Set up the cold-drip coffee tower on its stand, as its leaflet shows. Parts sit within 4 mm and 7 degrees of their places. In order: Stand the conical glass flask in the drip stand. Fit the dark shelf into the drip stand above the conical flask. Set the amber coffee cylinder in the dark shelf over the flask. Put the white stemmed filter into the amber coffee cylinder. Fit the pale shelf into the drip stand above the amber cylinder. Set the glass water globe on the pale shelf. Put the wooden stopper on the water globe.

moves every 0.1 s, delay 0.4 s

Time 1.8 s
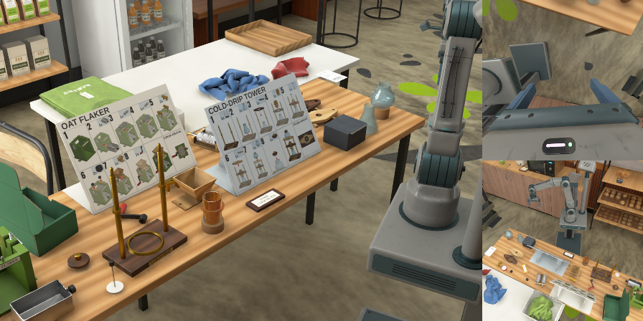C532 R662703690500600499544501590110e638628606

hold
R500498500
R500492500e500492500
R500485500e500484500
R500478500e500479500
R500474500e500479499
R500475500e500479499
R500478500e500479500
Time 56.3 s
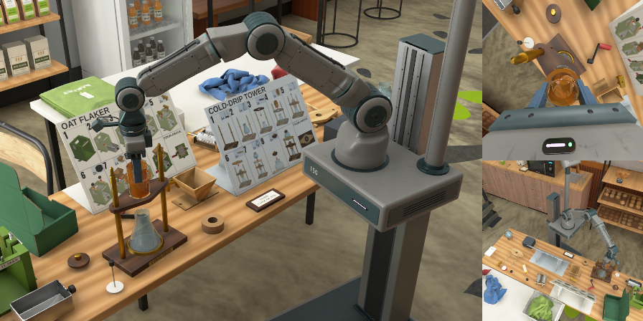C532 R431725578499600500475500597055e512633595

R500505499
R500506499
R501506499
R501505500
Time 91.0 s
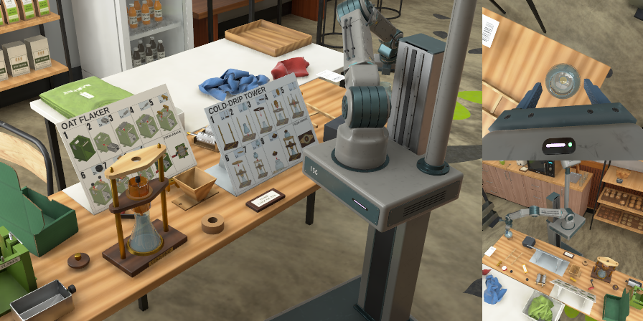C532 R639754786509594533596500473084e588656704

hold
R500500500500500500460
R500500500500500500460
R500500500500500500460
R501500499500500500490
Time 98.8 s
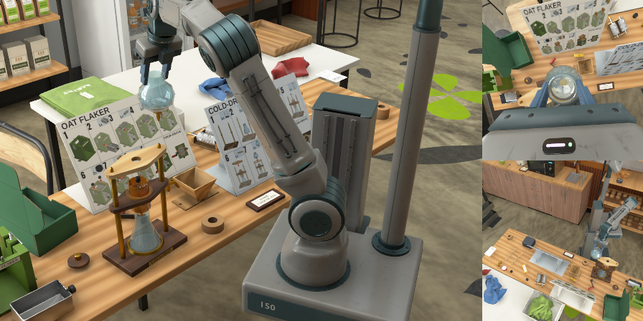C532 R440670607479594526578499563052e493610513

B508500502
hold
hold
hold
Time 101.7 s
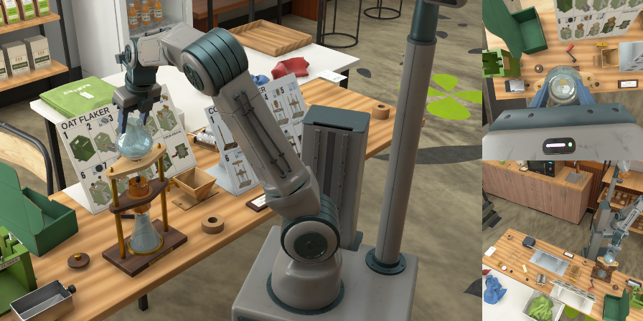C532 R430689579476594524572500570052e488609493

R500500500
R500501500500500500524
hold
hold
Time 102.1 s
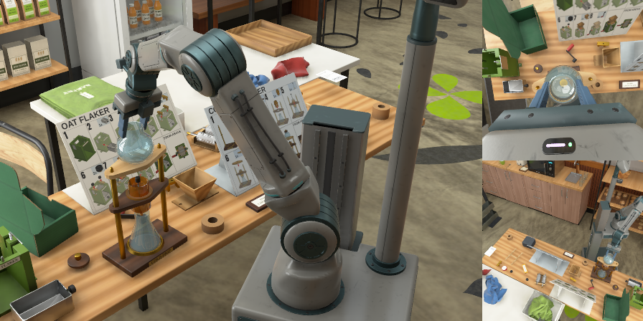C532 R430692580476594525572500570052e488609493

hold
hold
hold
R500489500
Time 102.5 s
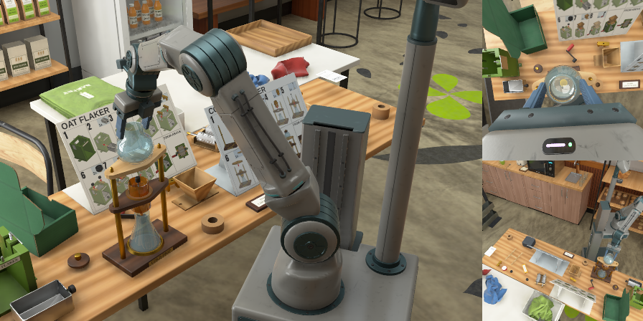C532 R430692579476594525572500570076e488609493

R500478500
R497472498
R492474496500501500500
R478479489501503501500
R465486482502505501497
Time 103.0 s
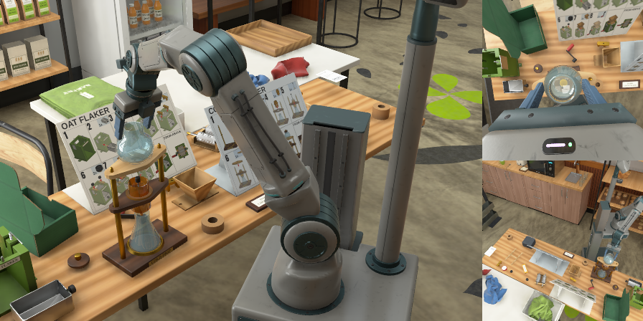C532 R430691580476594525572500570076e488609493

R457500477502507501500
R456515477502507502487
R460528479502507502500e471519482
R466537481502508502490
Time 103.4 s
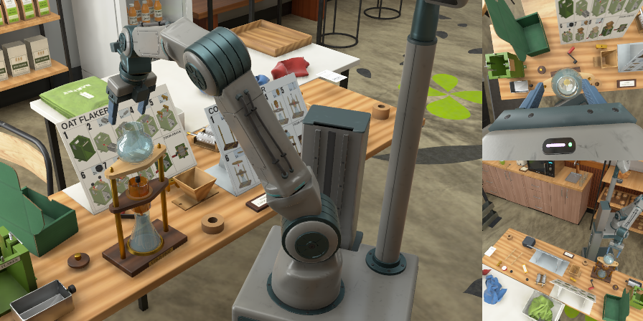C532 R426680578476594526573500568076e489608491

R471544484502508502500
R475547487502507502500
R480549489503507501500
R482551488503507501500
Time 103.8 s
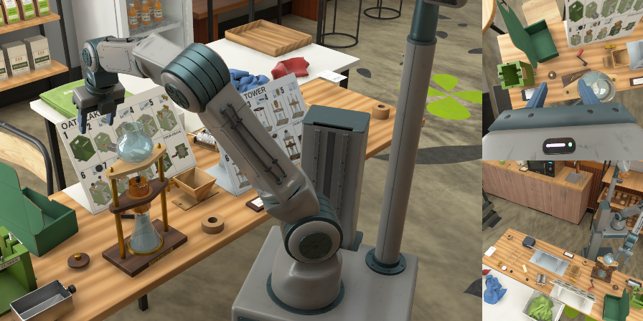C532 R408685568476592531579500561061e479614484

R485552489502508501500
R488552492502508501500
R490553493502508501500
R492554492502508501500
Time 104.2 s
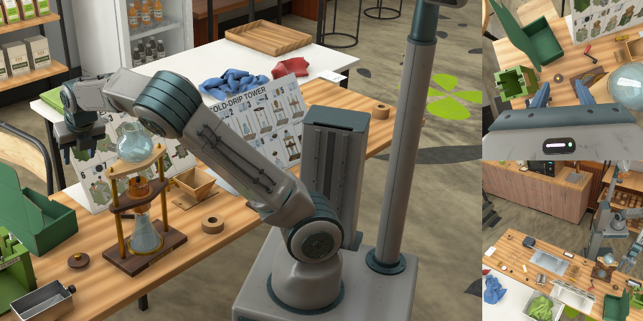C532 R398704562478591537586500551051e467624478

R493554494502508501500
R495554495502508501500
R496553495502508501500
R497548495502507501500
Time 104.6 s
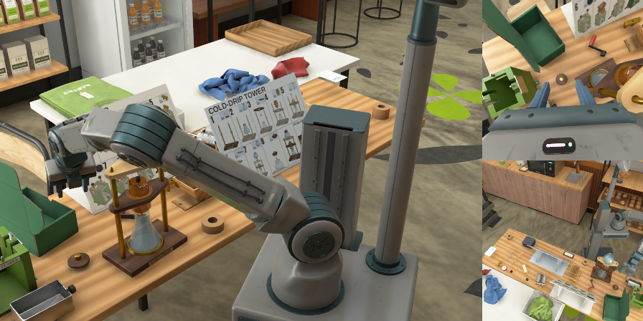C532 R392727558482589542591499541051e456637473

R498537497502505501500
R499526499501503501500
R500513499500502500500
hold
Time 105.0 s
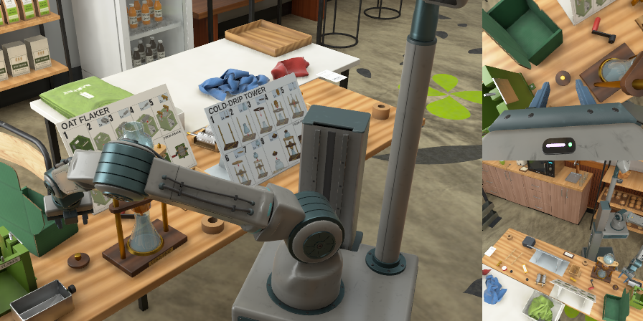C532 R390750556486588546595500530051e447654470

hold
hold
hold
R499507503e498507501
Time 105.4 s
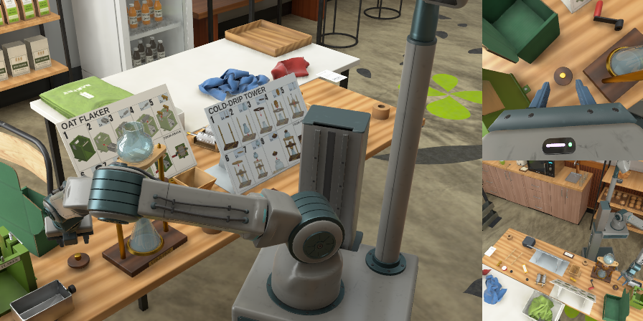C532 R389762555488587548597500524051e444664469

R499515506e495514505
R498523510
R497526512
R497528513
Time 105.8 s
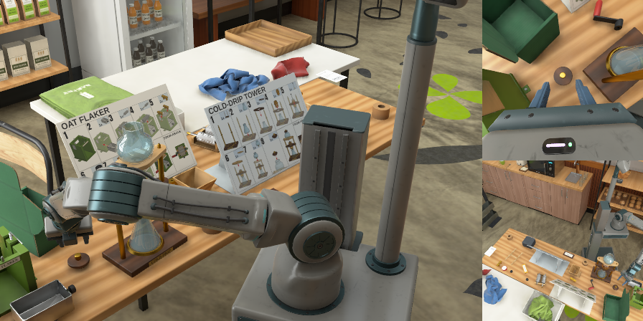C532 R389762555488587548597500524051e444664469

R497526511
R498521509
R498515507
R499508504
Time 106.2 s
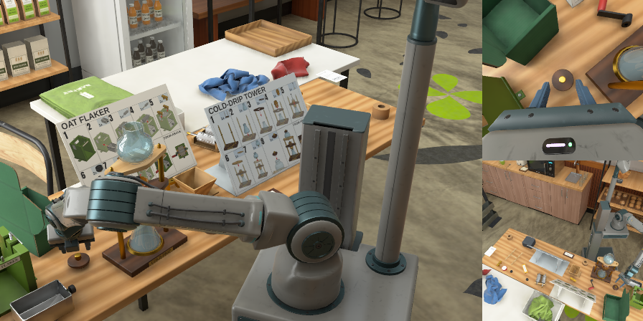C532 R388772559488587548597499524051e442671472

hold
hold
hold
hold
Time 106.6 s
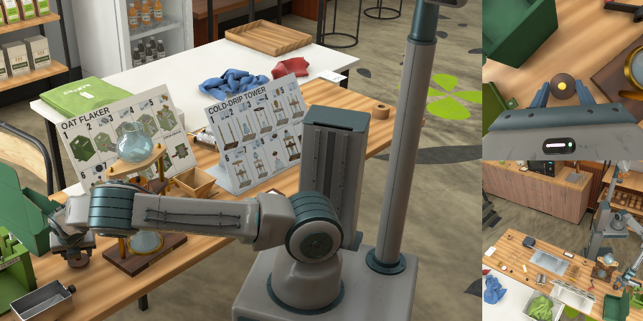C532 R387780563488587548597500524051e440678477

R500500500500500501460
R500500500500500501460
R500500500500500500469
hold
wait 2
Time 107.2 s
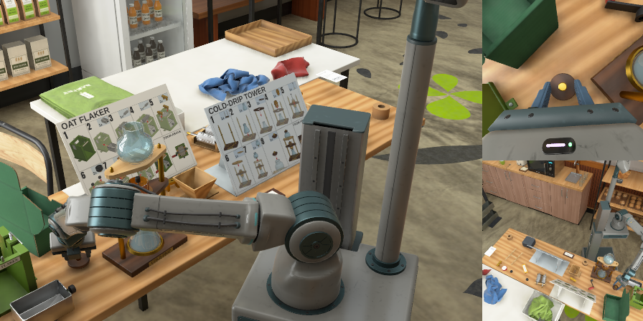C532 R387780563488587548597500524031e440679478

hold
R500488500
R501475500
R501459500500499500500
R501450499
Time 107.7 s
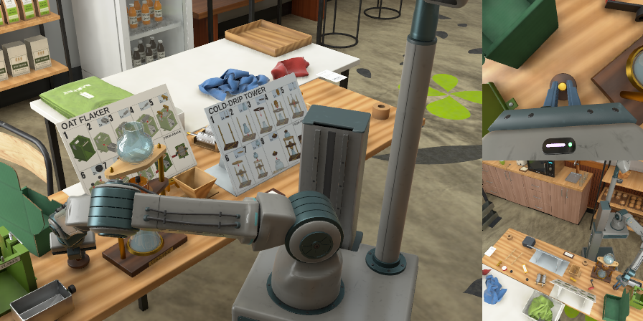C532 R387780563488587548597500524016e440679478

R500444498500498500500
R501443498501497500500
R503442499500496500500
R504442499500495500500
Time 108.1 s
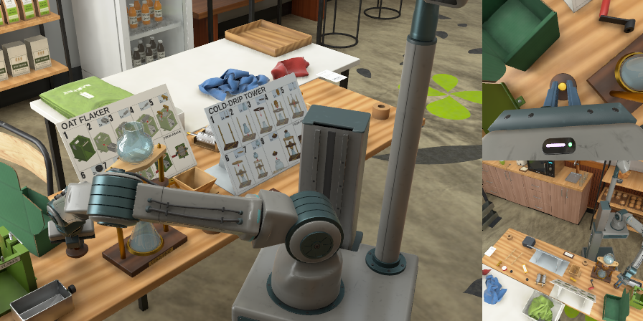C532 R387768563487587548597500525016e441671477

R506443500500495499500e518465495
R508444500500494499500e519466495
R510444501500493500500
R513444504500493500500
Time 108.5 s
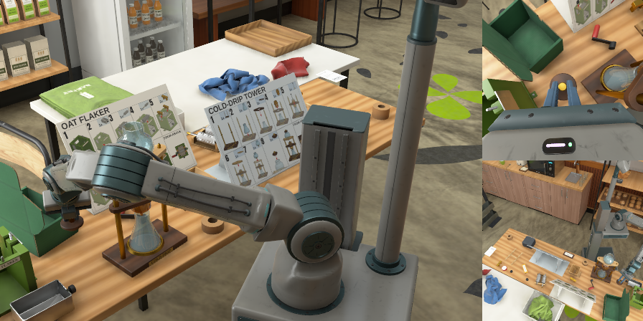C532 R388744562485587548595501530016e447655474

R516445506500494500500
R518446506500493500500
R521448507500493500500
R524449509500492500500
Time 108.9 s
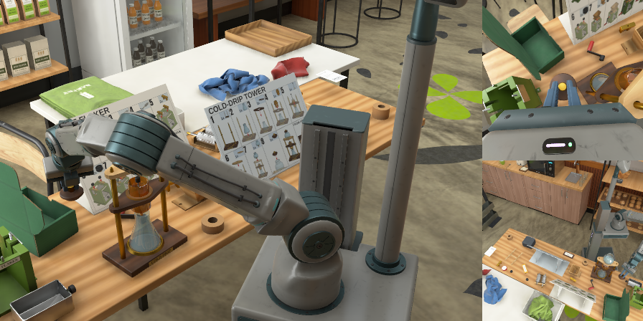C532 R391720562480587546592500539016e455639473

R526451511500492500500
R529453513500492500500
R535458514500491500500
R539465516501489500500
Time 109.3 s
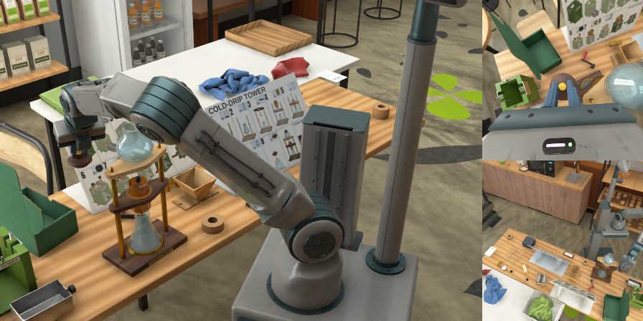C532 R399697565476587544588500548016e468624475

R543477519500489500500
R543489519500490500500
R535498516500493500500
R524502510500496500500
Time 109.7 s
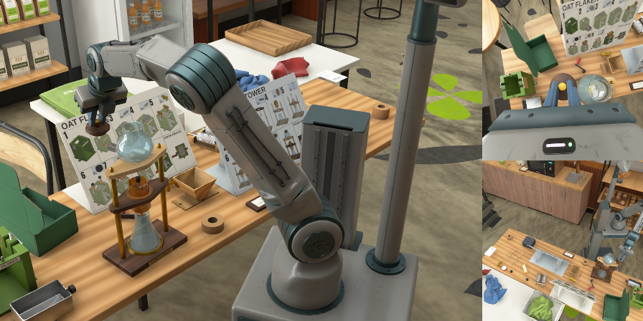C532 R413678571470586540581500559016e483611480

R512503505500498500500
hold
hold
hold
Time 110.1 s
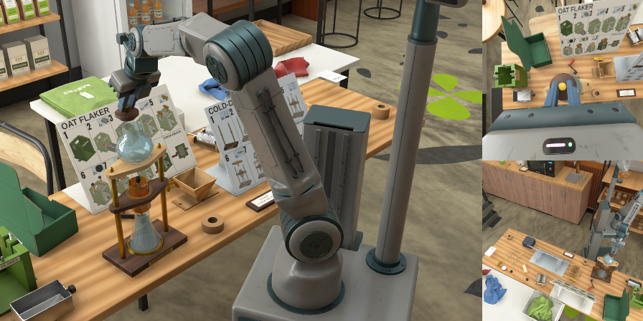C532 R429674578465586536572500569016e498603486

hold
hold
R498505500
R497510500
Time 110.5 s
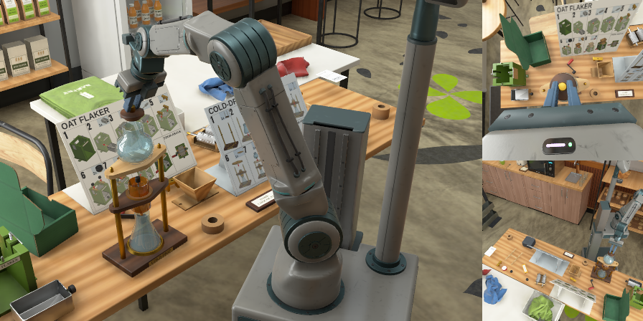C532 R431675579465586536572500570016e500602488

R498513500
R499511500
R500510500
R500510500
R500509500
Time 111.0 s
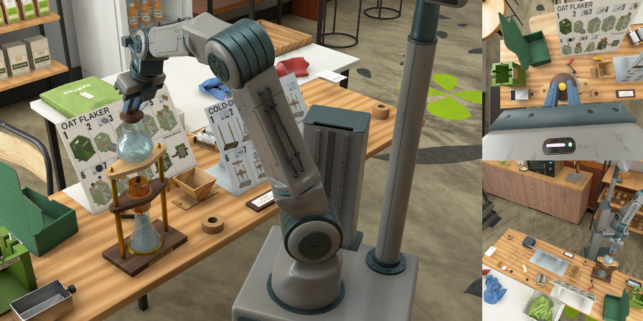C532 R430677579465587536572500570016e499603488

R500507499
R500504500
hold
R500502500500500500500
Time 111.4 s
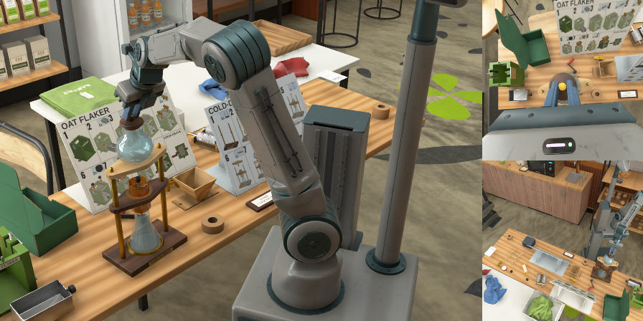C532 R430681579465586536572500570016e498604488

hold
R500500500
hold
hold
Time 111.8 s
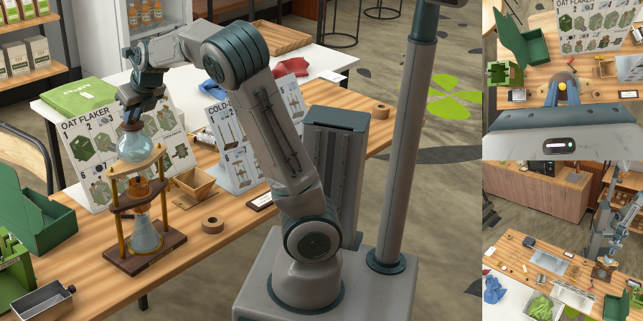C532 R430683579465586536572500570016e497604489

hold
R500500500500500500524
R500501500
hold
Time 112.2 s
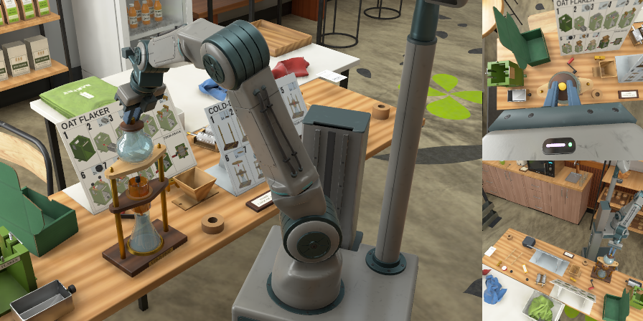C532 R430683579465586536572500570016e497604488

R499501500
R499500500500500500508
R500491500
R501480499500500500514
R505471495
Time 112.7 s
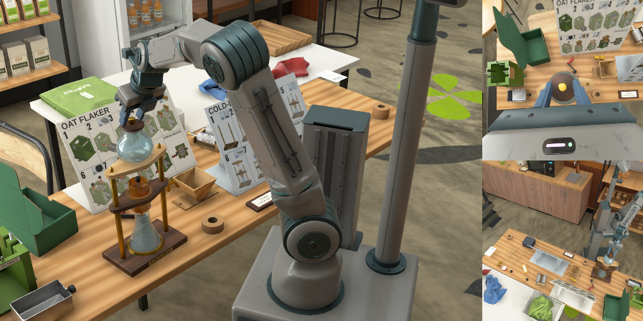C532 R430683579465586536572500570040e497604489

R511469490500500500516
R521472481
R531480471500500499515
R535487467
